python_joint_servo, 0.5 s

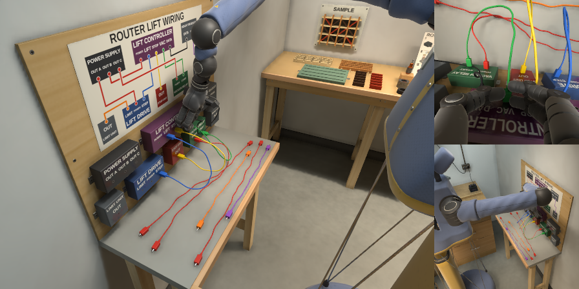R joints 100 27 -116 106 -66 -16 78, 805 -105 217, 32 -5 -95, 2 100 -4, 5, tips 0 -14 160, 15 11 161, -15 16 162. Torso joints 867. Base. Camera 335 681 768, 33 -74 -58, -91 -40 0
arm.servo_j([1.748, 0.473, -2.027, 1.847, -1.147, -0.281, 1.361])
arm.gripper.move(0.005)
arm.move_thumb(0.000, -0.014, 0.160)
arm.move_index(0.015, 0.011, 0.161)
arm.move_middle(-0.015, 0.016, 0.162)
torso.move(0.867)
base.move(0.000, 0.000, 0.000)

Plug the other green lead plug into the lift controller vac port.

arm.servo_j([1.747, 0.458, -2.037, 1.811, -1.140, -0.270, 1.346])
arm.gripper.move(0.000)
arm.move_thumb(0.000, 0.013, 0.139)
arm.move_index(0.015, -0.011, 0.146)
arm.move_middle(-0.015, -0.010, 0.146)
torso.move(0.868)
